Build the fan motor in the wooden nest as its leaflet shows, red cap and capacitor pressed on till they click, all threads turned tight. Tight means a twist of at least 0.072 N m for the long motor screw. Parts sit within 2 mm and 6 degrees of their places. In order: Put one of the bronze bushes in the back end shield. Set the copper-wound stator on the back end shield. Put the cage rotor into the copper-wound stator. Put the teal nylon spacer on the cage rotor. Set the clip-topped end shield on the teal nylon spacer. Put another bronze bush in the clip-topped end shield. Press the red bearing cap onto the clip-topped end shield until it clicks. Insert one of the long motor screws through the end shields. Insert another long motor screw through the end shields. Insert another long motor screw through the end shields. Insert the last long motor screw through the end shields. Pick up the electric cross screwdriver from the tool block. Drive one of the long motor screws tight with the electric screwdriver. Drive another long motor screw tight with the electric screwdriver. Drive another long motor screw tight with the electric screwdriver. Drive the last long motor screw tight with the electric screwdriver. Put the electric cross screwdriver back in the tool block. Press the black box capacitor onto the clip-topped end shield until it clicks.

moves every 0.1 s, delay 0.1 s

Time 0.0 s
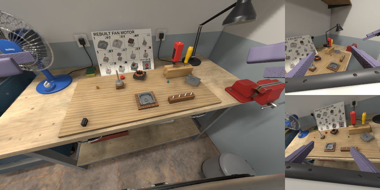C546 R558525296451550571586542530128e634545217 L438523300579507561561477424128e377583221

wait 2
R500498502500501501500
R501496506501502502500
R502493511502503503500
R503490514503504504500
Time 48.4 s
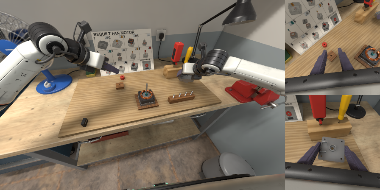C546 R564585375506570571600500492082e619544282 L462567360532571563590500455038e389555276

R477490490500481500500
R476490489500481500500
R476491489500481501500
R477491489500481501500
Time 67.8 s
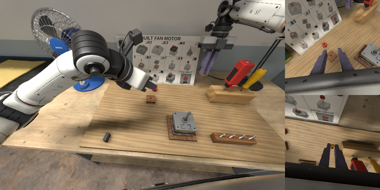C546 R579573359500599483600499492015e594512298 L508567331549571551572500430038e409555288

R470489458
R473489455
R474490454
R474490454e514491482
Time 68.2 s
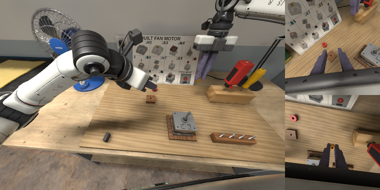C546 R565568341500599484600499492015e604507289 L508567331549571551572500430038e409556289

R474489454e510490484
R474489454e508492487
R474489454e506492489
R474489454e504491490
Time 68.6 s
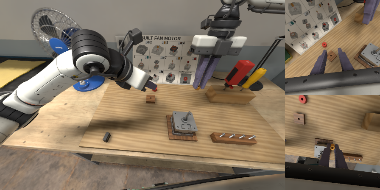C546 R553564321499599484600499492015e609503282 L508567331549571551572500430038e409555289

R475490455e501491492
R478495461e500493494
R482502469e499495497
R489508481
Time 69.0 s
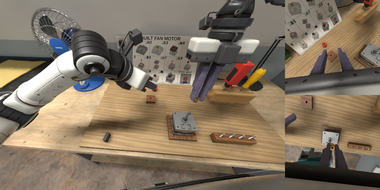C546 R543561303499599484600499492015e610499279 L508567331549571551572500430038e409555289

R495511492
R499508498
hold
hold
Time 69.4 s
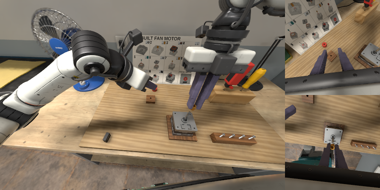C546 R541564299499598483600500492015e609499279 L508567331549571551572500430038e409555288

hold
R499500502 L499500501
R498500503 L498500502 B498500498
R498500504500499500500 L498500504 B496500495
R498499505 L498500505500499500500 B495500493
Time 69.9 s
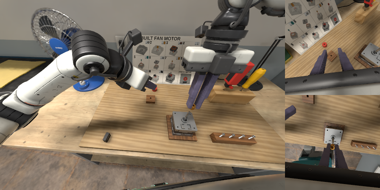C546 R541564300499598482600500492015e609499279 L507567332549571551572500430038e409555288

R497499508500499500500 L496500506 B494500492
R495500510500499500500 L493500508500498500500 B492500490
R493500512500498500500 L491500510500498500500 B490500487
R493500513 L490499511500498500500 B489500485
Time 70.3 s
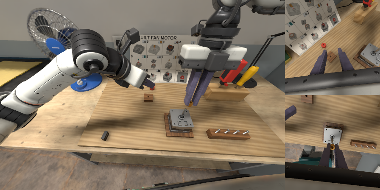C546 R539564303499598482600500494015e607499281 L505567335548571552573500432038e408555288

R492500515501498500500 L489500512500498500500 B488500484
R489500517501497500500 L486500514500497500500 B487500483
R487500518500497501500 L484500514500497500500 B486501482
R487500518500496501500 L483499514501497500500 B485501481
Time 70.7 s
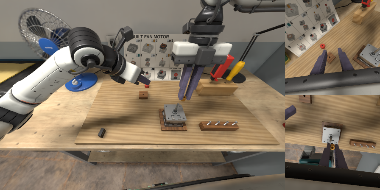C546 R534564311500598482600500498015e600498286 L499567341546571553576500435038e405555286

R486500519501496500500e480496511 L482500515500496500500 B485500480
R485500519501496500500 L482500514500496500500 B485500479
R485500520500496500500 L481500514500496500500 B484500479
R484500520500496500500 L480500515500495500500 B484500479
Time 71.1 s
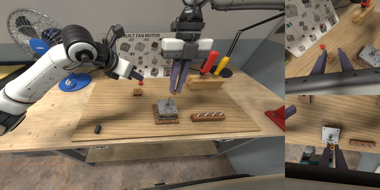C546 R529564319501598482600500504015e593497291 L493567347543571556579500438038e402555285

R483500519501496500500 L479500514500496500500 B484500479
R482500519501496500500 L478500513500496500500 B484501479
R482500518500496500500 L478500512500496500500 B485501480
R482500517500496500500 L478500511501496500500 B486500481
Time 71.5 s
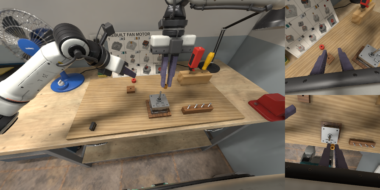C546 R521564327502598482600500510015e582498297 L483567353540571558583500444038e398555283

R483501516501496500500 L480501511500496500500 B487500482
R483501515501496501500 L481500510500496500500 B487500484
R483499513501497501500 L481499508500496500500 B488500485
R485500511500497500500 L481500506500496500500 B490500487
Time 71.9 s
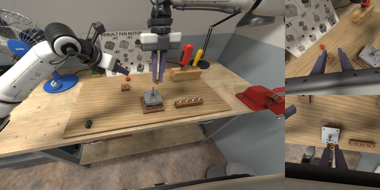C546 R513564335503598483599500517015e570501300 L473567358536571561586500449038e394555280

R487500510500497500500 L484501506500497500500 B491500488
R487501508500497500500 L486501505500497500500 B493500490
R489500506 L488499503 B494500492
R491500505501498500500 L489499502500498501500 B496500495
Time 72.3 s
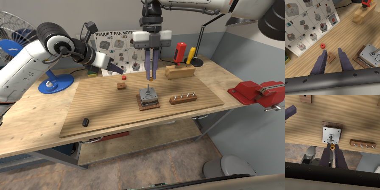C546 R507564339503598482598500521015e563502303 L467568360533571562588500453038e391555278

R493500503 L491500500500498500500 B497500497
R494500501500499500500 L494500499
R496500500 L495500499500499500500
R497500500500499500500 L497500500
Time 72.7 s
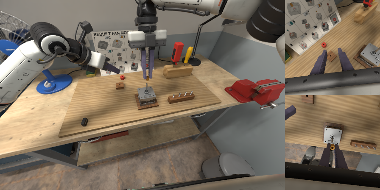C546 R504564340504598483597500523015e559503303 L463567361532571563589500455038e389555276

L499500500
hold
hold
R500501500
R500505500
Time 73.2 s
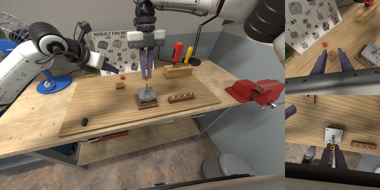C546 R503564340504598483597500524015e558503303 L462567360531571563590500456038e389555276

R501509500
R502510500
R501509500
R500507500
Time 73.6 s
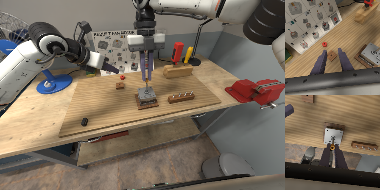C546 R504568340504598483597500524015e559504304 L462567360531571563590500456038e389555276

R500505500
R500504500
R500504500
hold
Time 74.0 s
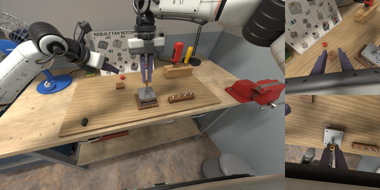C546 R504570340504598483597500524015e560505304 L462567360531571563590500456038e389555276

hold
hold
R500512500
R500523500
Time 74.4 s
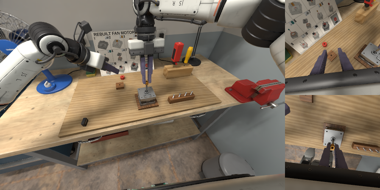C546 R504571340504598483597500524015e560505305 L462567360531571563590500456038e389555276

R500527501
R500524501
R500519500
R500513500
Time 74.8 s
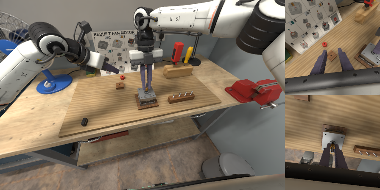C546 R504581340504598483597500524015e561510306 L462567360531571563590500456038e389555276

R500507500
hold
hold
R500500500500500500538
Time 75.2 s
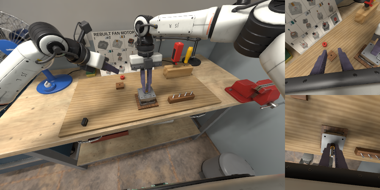C546 R504585340504598483597500524015e561511307 L462567360531571563590500456038e389555276

hold
hold
hold
hold
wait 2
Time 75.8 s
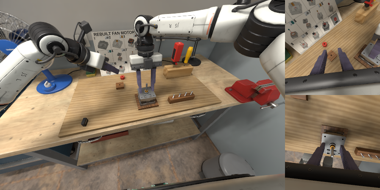C546 R504585340504598483597500524053e561511307 L462567360531571563590500456038e389555276

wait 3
R500488500 L500507510501500500515
R502474501501500500500 L501515521
R509465505504500501500 L502523531501500499500
R519463510508500502500 L502529539502500499500
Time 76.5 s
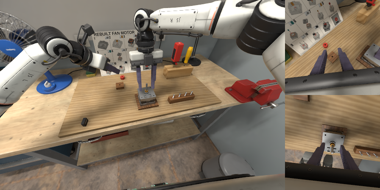C546 R504579340504599484597500524053e561509306 L462571365531570564590500456038e391556277

R531474515512500503500 L502531542503501499500
R540488520516500504500e549485483 L502530542503501499500
R545497522518500504500 L502528538503500499500
R545500522518500504500 L502523532
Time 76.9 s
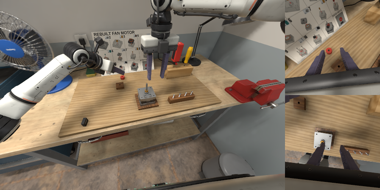C546 R517568347500600502597500524053e577501300 L463584383533568565589500455053e399561281

R544501522518500504500 L501516523502500499500
R541500521517500504500 L500510515
R525500512510500503500 L500505507
hold
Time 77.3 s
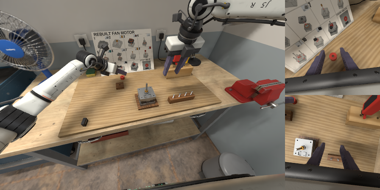C546 R536568356493595529597500524053e600503290 L464592394534566566589500454053e405563284

L499500500
R499500500
hold
hold
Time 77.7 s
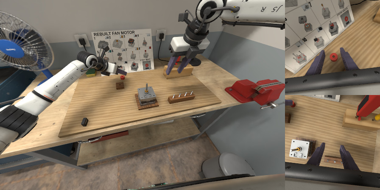C546 R538568357492594532597500524053e602504289 L464592394534566567589500455053e406563284

R520500510509500502500 L500508501
R539500519517501504500 L501516501
R547500521518501505500 L503516500
R542499520517500504500e535522470 L501512500
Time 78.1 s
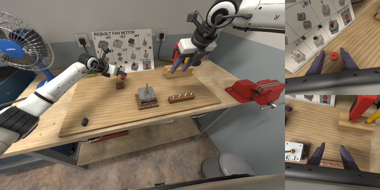C546 R549568363489588547597500523053e615511280 L464596394534566567589500455053e406565284

R524499512511500502500e520512480 L499507500
R507499504
hold
hold
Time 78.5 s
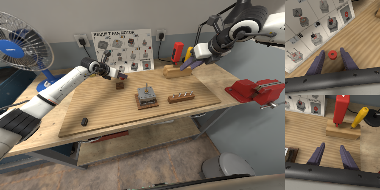C546 R558568367486580558597500523053e620514275 L464598394534566567589500455053e406566284

L500500500500499500460
L500500500500499500460
R500500500 L500501500500500500460
hold
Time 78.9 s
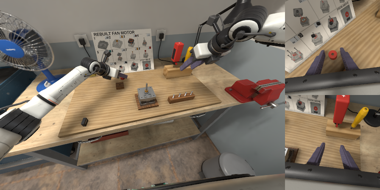C546 R558568367487581558597500523053e620514275 L464598394534566567590500455053e406566284

L500500500500500500460
L500500500500500500470
R502500501501500500500 L501498500
R514500507506500502500 L503488497
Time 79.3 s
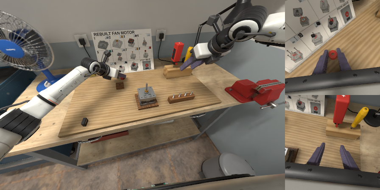C546 R558568367487580558597500523053e621514275 L464599394534566567589500455030e406566284

R526499512510500503500 L507476492500501500500
R525499510510500502500 L516471480500502501500
R516499507507500502500 L525472468500503501500
R507499504 L529475462500504500500
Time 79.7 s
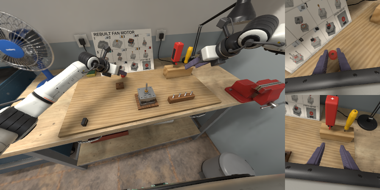C546 R566568371485573567597500523053e626520269 L468590390534566567589500454030e404563284

R502500502501500500500 L531476461499504500500
L532476461499504500500
R500500500 L532476460499505500500
L532476460500505500500
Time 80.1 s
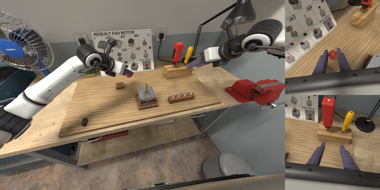C546 R568567372484571569597500523053e627521267 L481579373538566565586501449030e403562283

L532476460500504500500
L532477460499504500500
L532478461499504500500
L528486465499504500500
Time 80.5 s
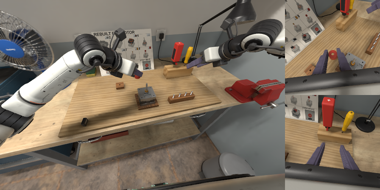C546 R568567372484571569597500523053e627521267 L495568355542566563583501444030e406558286

L523496472
L514506483500502500500
L505512494
L501509499
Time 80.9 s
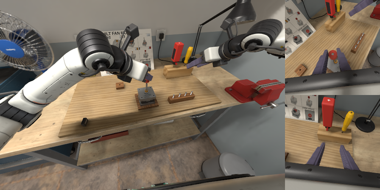C546 R568567372484571569597500523053e627521267 L505566342544566561580501441030e410558288

L500503500
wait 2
L500500500
hold
L500502500
L500504500
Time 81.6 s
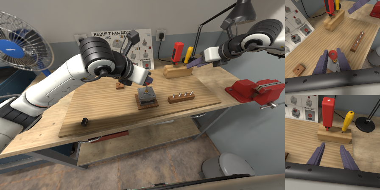C546 R568567372484571569597500523053e627521267 L505568342544566561580501440030e410559288

L500506499500500499500
L500506499
L500505500
L500504500
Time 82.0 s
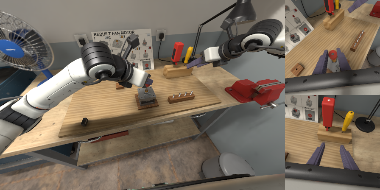C546 R568567372484571569597500523053e627521267 L505570342545566560580500440030e410560287

L500504500
L500504500
L500504500
hold
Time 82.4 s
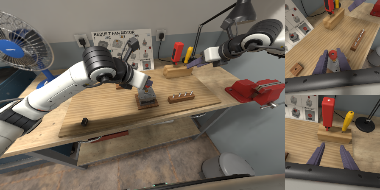C546 R568567372484571569597500523053e627521267 L505572342545566561580500440030e409561287

hold
hold
L500508500
L500516500
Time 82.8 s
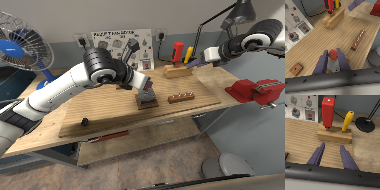C546 R568567372484571569597500523053e627521267 L505574342545566560580500440030e409562286

L500518500
L500516500
L500512500
L500509500
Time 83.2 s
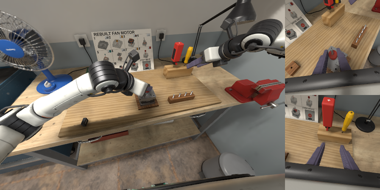C546 R568567372484571569597500523053e627521267 L505580342545566561580500440030e408566284

L500508500
L500512500
L500515500
L499516499
